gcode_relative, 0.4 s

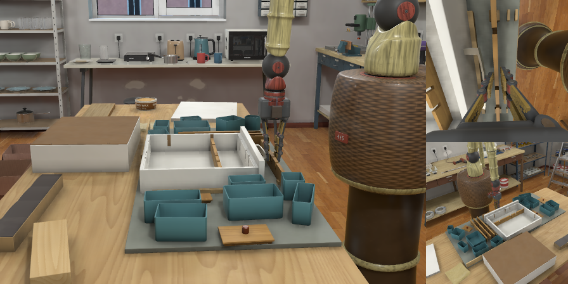R 384 -102 57, 0 0 -100, -95 31 0, 18. Base. Camera 1141 1201 509, -38 -89 -27, -92 39 0

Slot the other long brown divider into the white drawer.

G91 G1 X0.5 Y-0.1 Z0.2 A0.0 B0.0 C0.0 S0.3
